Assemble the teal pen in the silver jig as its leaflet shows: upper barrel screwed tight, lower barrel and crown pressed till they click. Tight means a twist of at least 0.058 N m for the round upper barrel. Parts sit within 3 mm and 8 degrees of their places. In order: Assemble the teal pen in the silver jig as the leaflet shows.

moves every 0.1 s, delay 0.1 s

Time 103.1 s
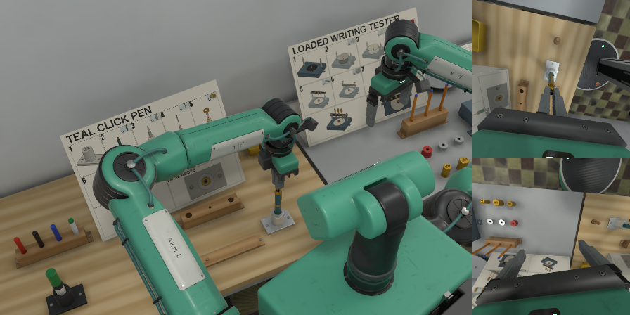C547 R582742502500600500420500440110e663722475 L512762464500600499538499408006e439687409

L499504498
L500503499
L500502499500501500500
L500502498500504500500
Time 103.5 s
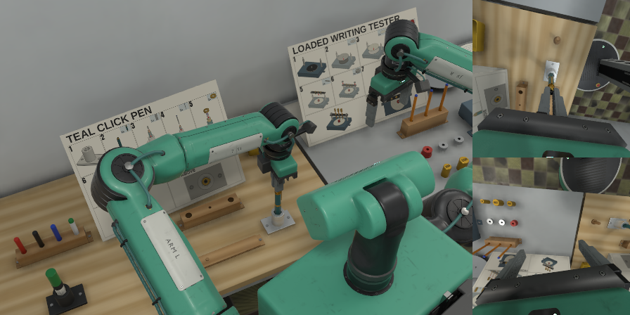C547 R582742502500600500420500440110e663722475 L512764464501600500538500408006e439688409

L500503498500508500500
L500503499500512500500
L500503499500513500500
L500502499501513500500
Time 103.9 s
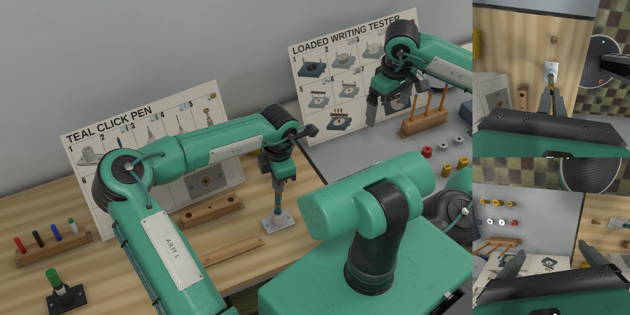C547 R582742502500600500420500440110e663722475 L512766464501600500528499404006e439689410

L500502499501512500500
L499502498500507500500
hold
hold
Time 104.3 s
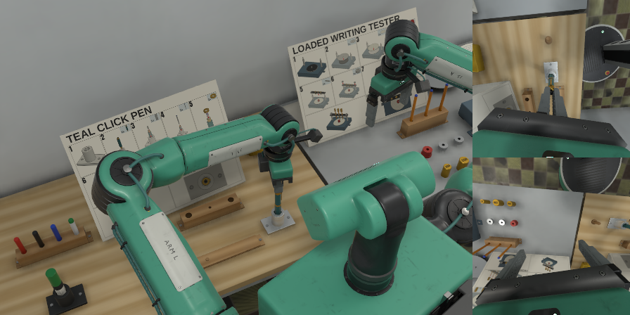C547 R582742502500600500420500440110e663722475 L512766464501600500512500401006e438691410

L500502499
hold
L500503499
L500505499499500501500
L500508499
L500511499
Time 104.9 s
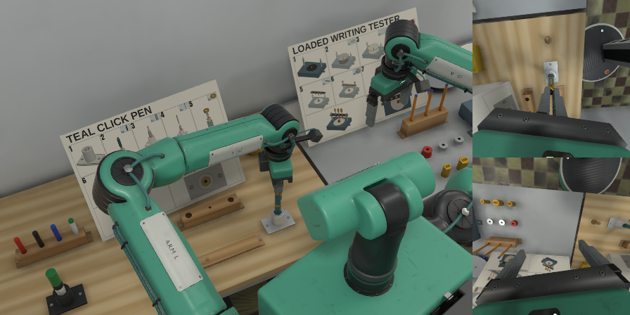C547 R582742502500600500420500440110e663722475 L512766464500600500512500401006e439691411

L500513499
L500514498
L500515498
L499514498
L499510498
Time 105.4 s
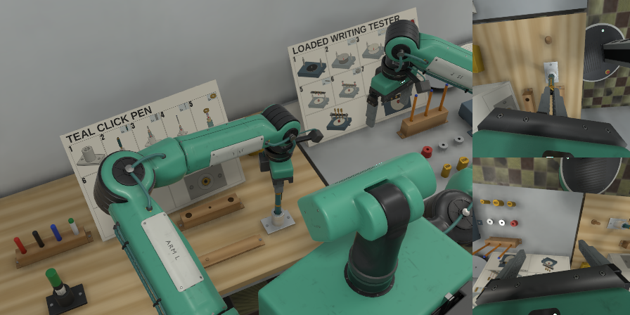C547 R582742502500600500420500440110e663722475 L512766464500600500512500401006e439691411

L499505498e502500501
L499502498
L500499498
L500498498
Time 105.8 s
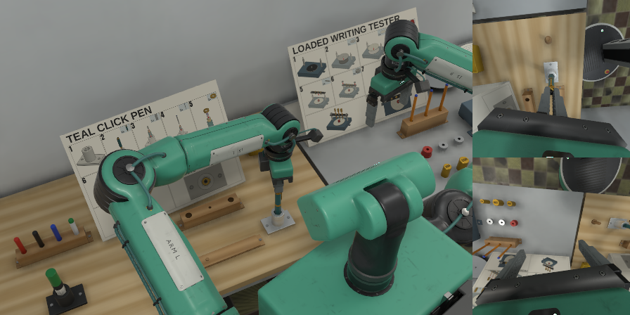C547 R582742502500600500420500440110e663722476 L512766464500600499512499401006e439691411

hold
hold
L500498498500500500516
hold
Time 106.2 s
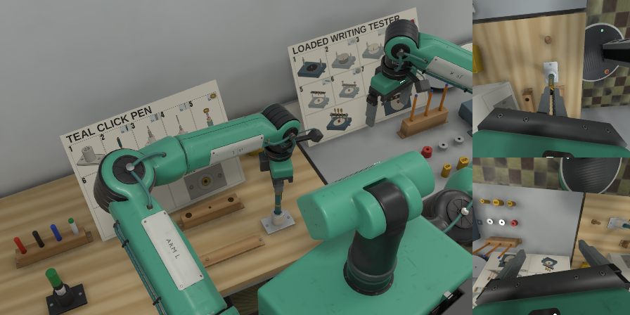C547 R582742502500600500420500440110e663722475 L512766464500600499512499401019e439690411

hold
hold
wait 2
L500495498500500500528
L500489498
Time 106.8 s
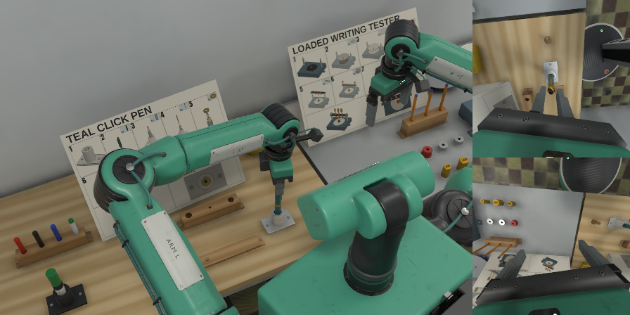C547 R582742502500600500420500440110e663722475 L512765464500600499512499401026e439690410

L500483498
L501479496
L503473490
L506469484
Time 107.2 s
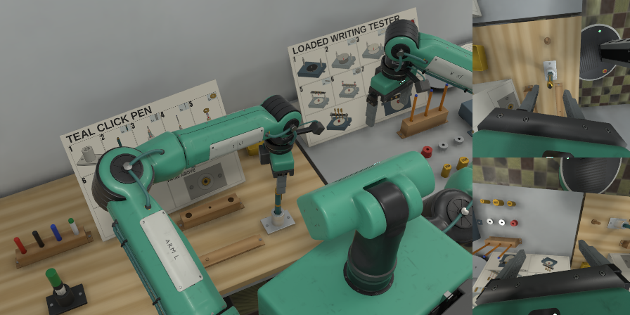C547 R582742502500600500420500440110e663722475 L513758463500600499512499401050e439687409

L508471480
L508476478
L507483482
L505488488
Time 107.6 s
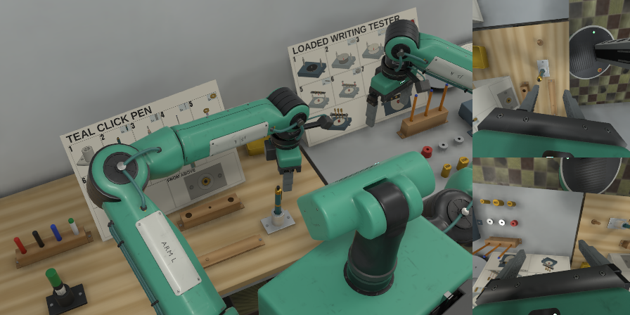C547 R582742502500600500420500440110e663722475 L516746455500600499512499401050e439680404

L502492492
L501493495e502494498
L500495497
L500498498
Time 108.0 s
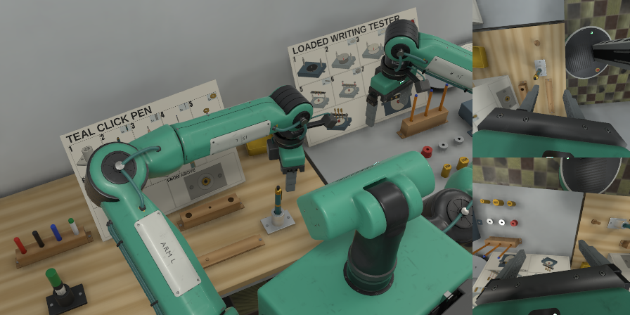C547 R582742502500600500420500440110e663722475 L517743453500600499512499401050e439677403

hold
hold
hold
hold
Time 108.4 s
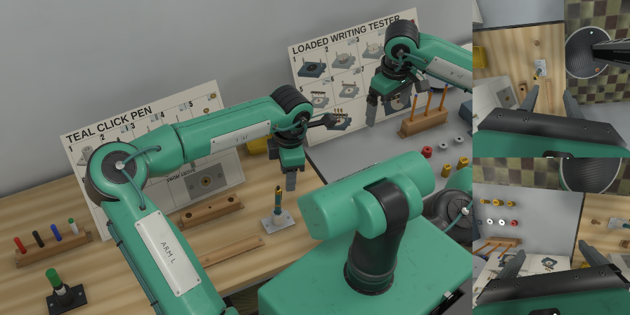C547 R582742502500600500420500440110e663722475 L517743453500600499512499401050e439677403

hold
hold
hold
hold
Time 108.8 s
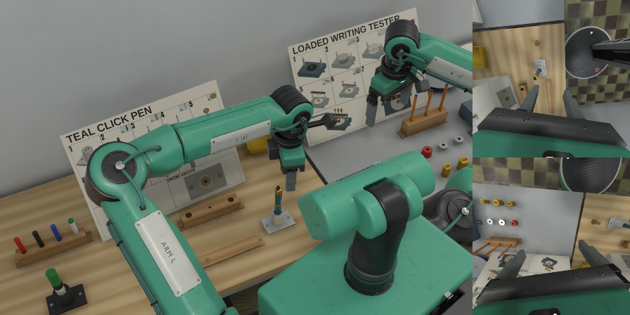C547 R582742502500600500420500440110e663722475 L517743453500600499512499401050e439677403

done
